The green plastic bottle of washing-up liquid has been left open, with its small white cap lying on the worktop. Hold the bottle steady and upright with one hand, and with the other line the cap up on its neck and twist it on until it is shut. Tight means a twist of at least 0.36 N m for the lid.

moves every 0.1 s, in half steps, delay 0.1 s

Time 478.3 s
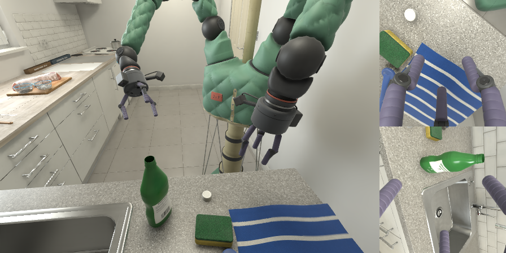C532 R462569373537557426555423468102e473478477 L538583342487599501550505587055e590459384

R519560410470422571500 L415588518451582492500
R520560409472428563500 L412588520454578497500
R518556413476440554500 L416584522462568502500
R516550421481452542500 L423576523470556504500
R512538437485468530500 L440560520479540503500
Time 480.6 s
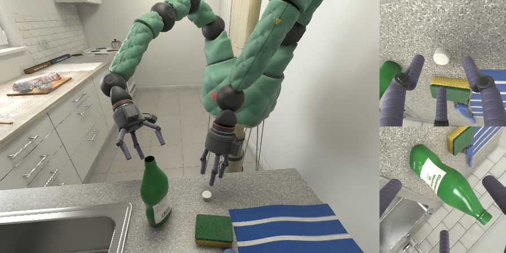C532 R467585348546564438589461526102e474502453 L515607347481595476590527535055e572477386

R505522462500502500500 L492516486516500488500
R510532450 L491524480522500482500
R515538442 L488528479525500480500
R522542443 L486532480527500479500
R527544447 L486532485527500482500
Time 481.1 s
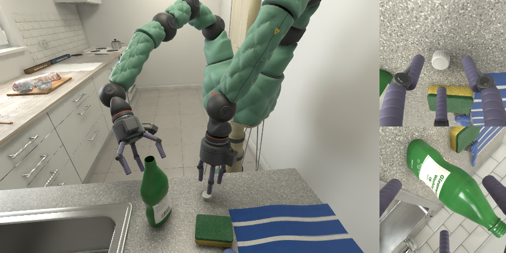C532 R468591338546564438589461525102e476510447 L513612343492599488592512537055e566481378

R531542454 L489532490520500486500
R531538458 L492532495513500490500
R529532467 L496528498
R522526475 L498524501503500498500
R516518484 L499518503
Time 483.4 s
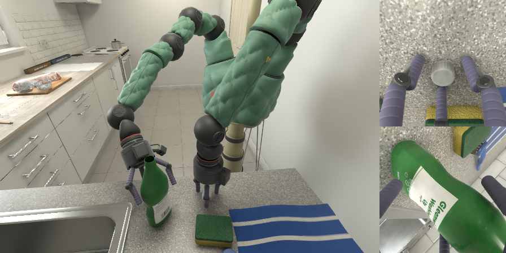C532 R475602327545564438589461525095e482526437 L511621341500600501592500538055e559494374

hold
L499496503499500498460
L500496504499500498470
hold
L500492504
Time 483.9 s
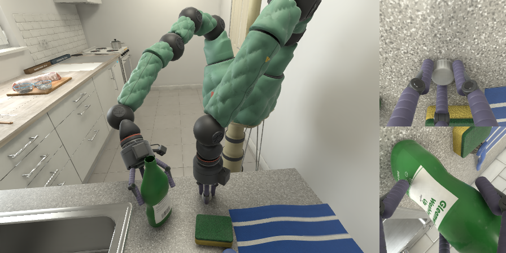C532 R475602327545564438589461525088e482526437 L511621341500600500592499538029e559494374

L499480503
L498460501499494503500
L496436500498484504500
L490412499497470507500
L484390496493454509500
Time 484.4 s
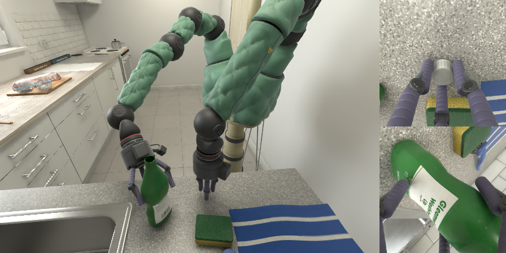C532 R475602327545564438589461525088e482526437 L511615341499600500591501542029e560490375

L476374491493438511500
L470364488494426513500
L464358486495420515500
L463356485494418517500
L460356484495418519500
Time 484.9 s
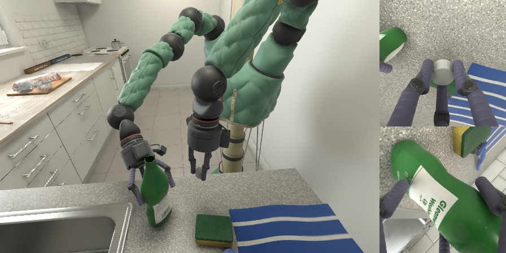C532 R475602327545564438589461525088e482526437 L504587338492599492557512581029e565470382

L460358484496418521500
L455366483499420522500
L446382479500422523500
L434410474502430522500
L423440469500442519500
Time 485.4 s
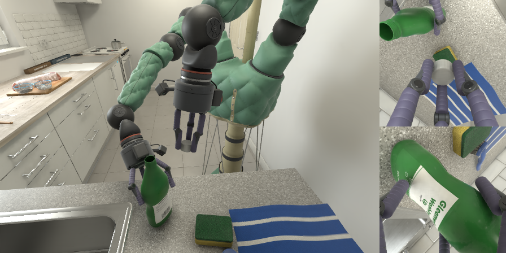C532 R475602327545564438589461525088e482526437 L496564334484598484509517598029e568460388

L422466467499460514500
L428484473500476507500
L444494480500488504500
L462498487
L480498493
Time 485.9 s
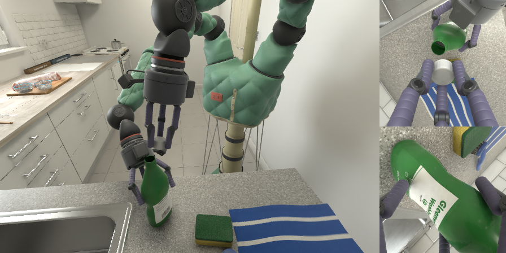C532 R475602327545564438589461525088e482526437 L482558328482596481484516597029e559464388

L492496498498500501500
hold
L499496503
hold
hold
hold
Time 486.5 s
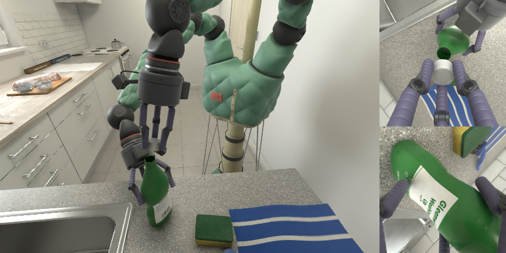C532 R475602327545564438589461525088e482526437 L480558327481596480484517597029e557466388

L496504505
L491514508502500499500
L488522507
L491526505
L496524500502500499500
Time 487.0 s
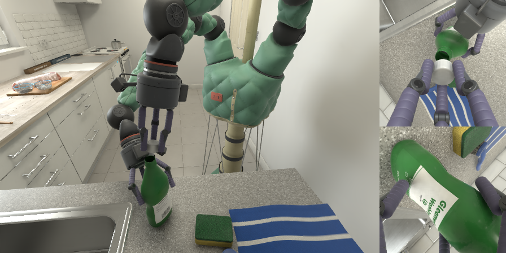C532 R475602327545564438589461525088e482526437 L478561328482596481484516597029e555469387

L498522501
L498518501
L498512501
L496506498
L496502498
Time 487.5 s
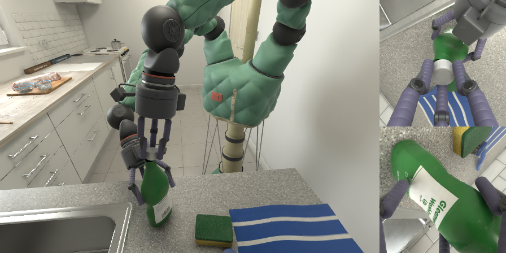C532 R475602327545564438589461525088e482526437 L478565328482597482484515598029e554471386

L495500496
L496500498501500497500
L496500498504500495500
L496500498508500490500
L496500498515500486500
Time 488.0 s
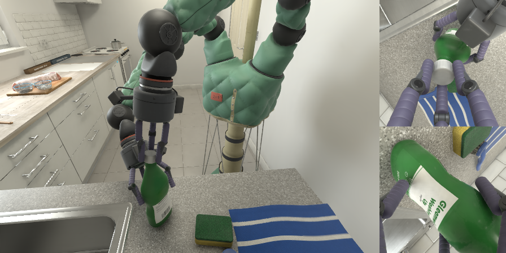C532 R475602327545564438589461525088e482526437 L477566326484597483485514598029e552474386

L497502499519500482500
R500496504498500501500 L498502501520500479500
L499502503520500479500
L500502504516500484500
L503500505510500489500
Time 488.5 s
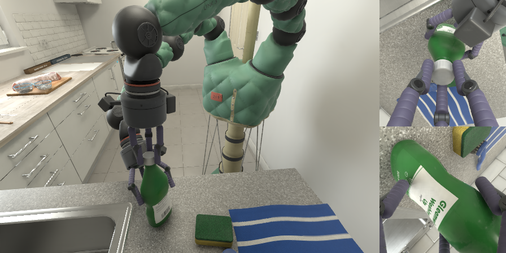C532 R475602327545564438589461525088e482526437 L476567326495600495486504599029e545485384

hold
R503496505
hold
hold
hold
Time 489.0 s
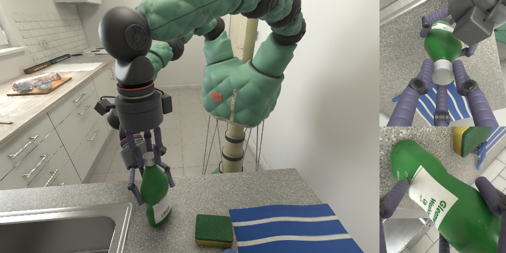C532 R475602327545564437589461525088e482526438 L476567326500600500486500599029e542490384

hold
hold
L503496505
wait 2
R502496503 L503500505
L503504505500504500500
L503506505500518500500
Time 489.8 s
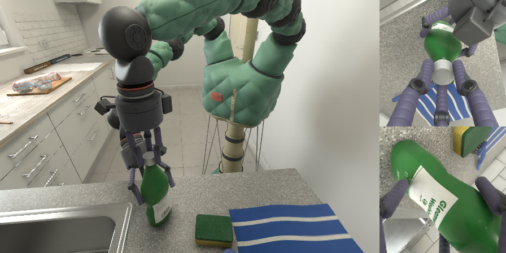C532 R475602327545564437589461525088e482526438 L476568326500600500486500599029e542490384

L503506505500538500500
L502502503500566500500
L503500505502590499500
L503500505500612500500
L503500505500626500500
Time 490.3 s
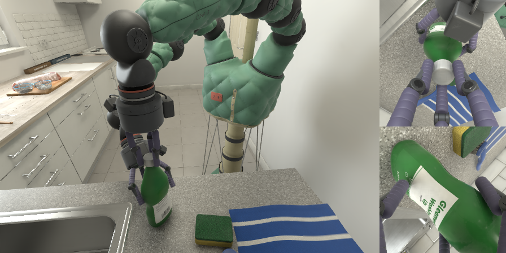C532 R475602327545564438589461525088e482526437 L476568326500600500523500597029e542491383

L503500505500636500500
L502500503499638498500
L502500503499638498500
L502500503500638500500
L503500505500638500500
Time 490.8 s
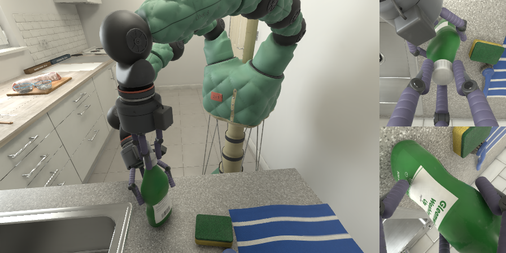C532 R475602327545564438589461525088e482526437 L476569326500600500587500549029e541491383

L503500505500638500500
L503500505500638500500
L503500505500638500500
L503500505500638500500
L503500505500638500500
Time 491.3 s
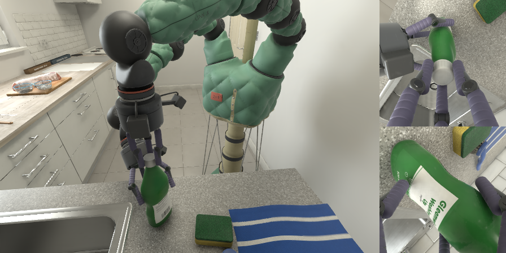C532 R475602327545564438589461525088e482526437 L476569326500600500590500456029e541491383

L503500505500638500500
L500500504500638500500
L500500504500638500500
L501500506500638500500
L503500505500638500500
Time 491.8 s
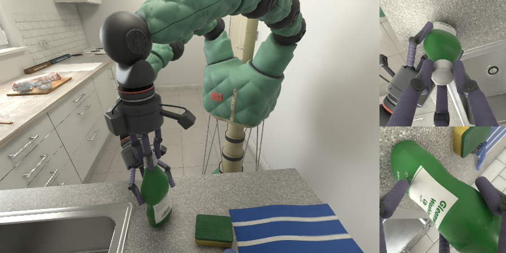C532 R475602327545564438589461525088e482526437 L476569326500600500506500400029e541490383

L503500505500638500500
L503500505502638499500
L503500505502636499500
L503500505502630499500
L503500505500622500500
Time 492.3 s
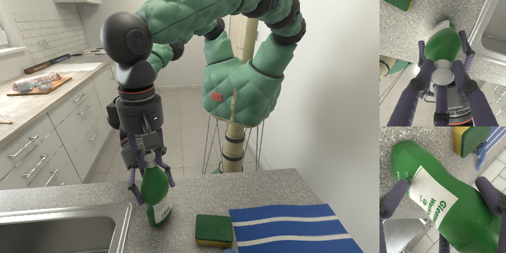C532 R475602327545564438589461525088e482526437 L476569326500600500428500430029e542490383

L503500505500608500500
L503500505500594500500
L503500505502576499500
L503500505501560497500
L505500504499540498500
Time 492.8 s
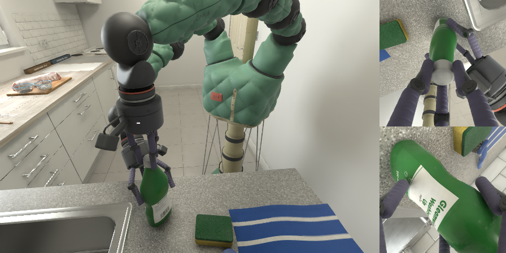C532 R475602327544564437589461523088e482525438 L476569326499600500400499498029e542490383

L505500504499524498500
hold
hold
hold
R501496506500494500514 L505500504499504498521
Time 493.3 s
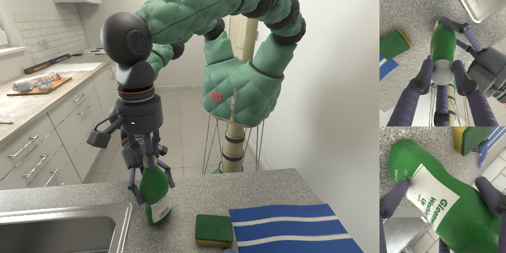C532 R475602327543564436589462523088e482525438 L476569326499600500401499510029e541490383

hold
hold
L505498504
L504494502500502500500
hold
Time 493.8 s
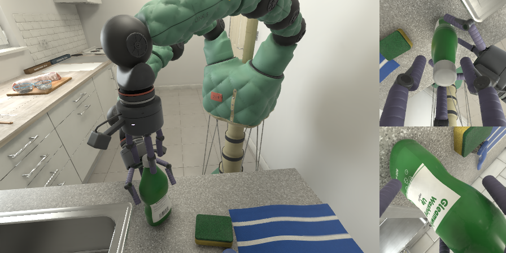C532 R475602327545564437589461524102e482526438 L476570326500600500401500512050e542490383

R503494505 L502494503
R500492507 L502488503
R495488512 L502480503
R488476523 L506464506499500503500
R480464537 L511450510498500504500
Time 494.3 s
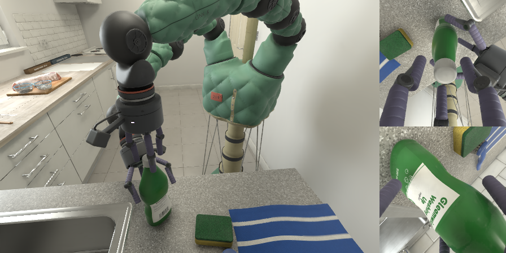C532 R475602327545564438589462525102e482525438 L476568326500600500401500512050e542490383

R470446555 L522436517493500511500
R462432569 L535426524489500516500
R461420579 L550424533484500524500
R464414584 L558426540482500529500
R469414586 L562434542483500531500
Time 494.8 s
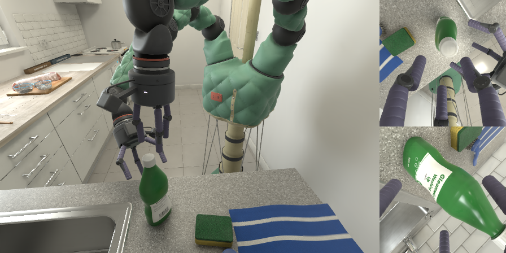C532 R468590339545564437589462525102e477512445 L482556329490599493401491512050e552472385

R476416584 L558442540484500528500
R482430571 L547454532487500522500
R487448552 L535466524490500515500
R493468532 L521478516494500510500
R498484515 L511490507
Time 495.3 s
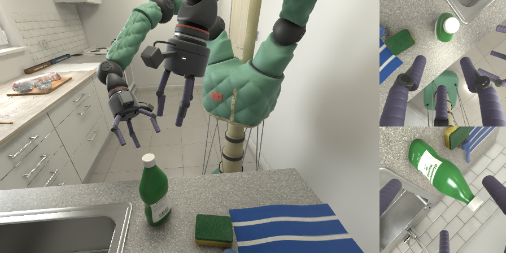C532 R463576353545564437589462525102e473494458 L491546336474595483404476514050e571451393

hold
hold
hold
hold
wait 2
L500496500
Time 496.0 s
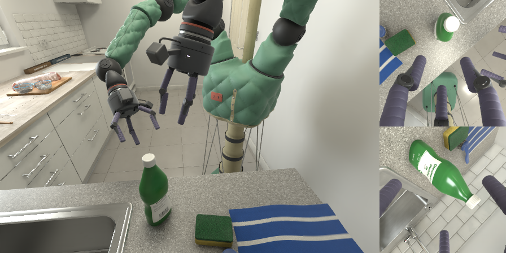C532 R463575354545564438589461525102e473493459 L492546336472595483404475514050e574450394

R502498499
hold
hold
hold
hold
hold
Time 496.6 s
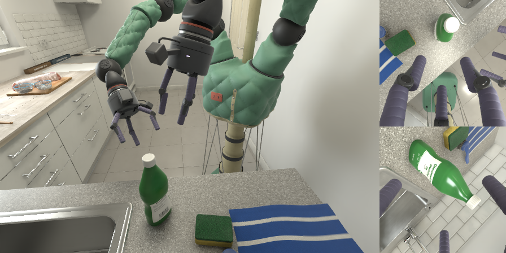C532 R463576353545564438589461525102e473493459 L492546336472595483404475514050e574450393

hold
hold
hold
R502496503
hold
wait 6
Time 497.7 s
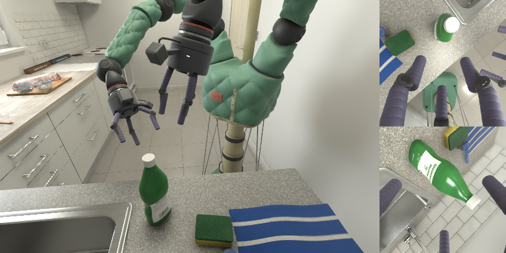C532 R463576354545564438589461525102e473493459 L492546336472595483404475514050e574450393

done
